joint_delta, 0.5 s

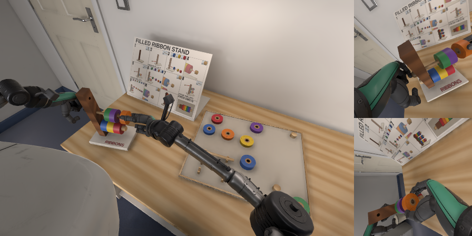R joints 72 28 -67 101 55 -34 137, 576 136 142, 5 100 2, 71 -2 -70, 44, tips 15 16 124, 24 75 125, 6 76 125, -10 43 56, -22 41 51. L joints 99 81 -78 110 82 -58 32, 560 318 137, -1 -18 -98, -100 5 0, 19, tips 17 -23 106, 17 -71 108, 7 -44 74, -10 -40 66, -21 -39 59. Torso joints 148. Base. Camera 178 -152 601, 67 17 -72, 20 -98 -4

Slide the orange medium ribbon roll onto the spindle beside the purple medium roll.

R488474506488463502525485t501518497i499491499m500491498r500500500l501499501 L500500500500500500500501t500501500i500500500m500500500r500500499l500500500 B500500500
